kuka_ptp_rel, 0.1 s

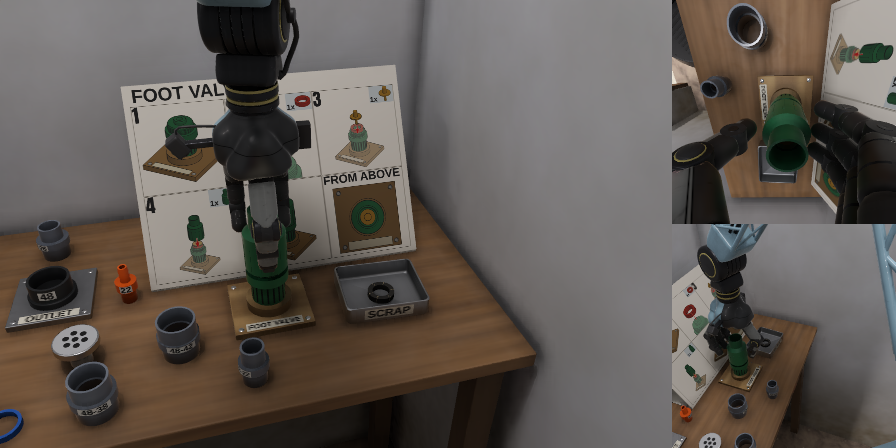R joints -7 25 17 118 -12 38 -18, 578 209 131, 0 0 -100, 64 77 0, 69, tips 0 -47 176, 30 45 178, 0 45 178, -30 44 178. Torso joints 471. Camera 163 -248 548, 65 53 -55, 63 -78 0

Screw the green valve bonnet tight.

PTP_REL {A1 2.32, A2 0.35, A3 2.61, A4 0.01, A5 -1.62, A6 0.16, A7 -9.12}
GRIP(68.4)
